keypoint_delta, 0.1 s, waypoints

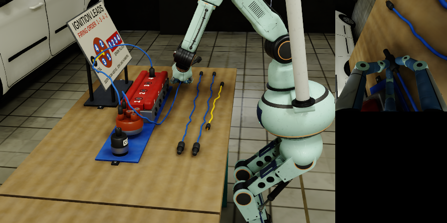R 35 732 1941, -7 67 74, 6 74 -67, 15, tips 0 -12 142, 18 9 146, -14 4 143. Base. Camera 770, -1 42 91, 100 3 0

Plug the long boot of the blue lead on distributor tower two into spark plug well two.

R513468512484509490485487510t500516490i466481473m532496480 B500500500
